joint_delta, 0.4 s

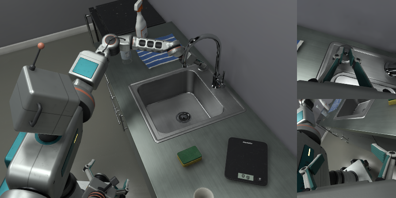R joints 68 44 -25 144 -97 84 6, 358 -62 1037, -5 87 -48, 84 -22 -49, 144. L joints -27 116 28 76 -112 49 34, 732 746 944, 60 37 -71, 53 -85 0, 19. Torso joints 167. Camera 684 -621 1994, -16 70 -69, 99 12 -11

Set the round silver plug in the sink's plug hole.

R500500501500500500500501 L519499495507498515492481
